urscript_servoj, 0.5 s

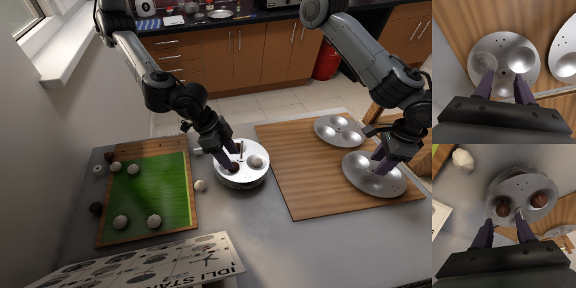R joints -3 12 -23 89 -43 -50 5, 386 -55 112, 21 40 -89, -88 47 0, 47. L joints 17 1 19 57 16 -72 27, 480 380 62, 0 0 -100, -87 49 0, 45. Torso joints 719. Base. Camera 755 -148 587, -67 10 -74, 20 98 -5
servoj([-0.0444, 0.2178, -0.4025, 1.5516, -0.7454, -0.8719, 0.0823]) # right
rq_move(127) # right
servoj([0.2974, 0.0189, 0.3355, 0.9862, 0.2748, -1.2616, 0.4676]) # left
rq_move(133) # left
set_torso([0.719])
set_base([0.000, 0.000, 0.0000])

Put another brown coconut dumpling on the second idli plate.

servoj([0.0832, 0.1715, -0.4453, 1.4591, -0.9244, -1.0519, 0.0907]) # right
set_base([0.000, 0.000, 0.0002])
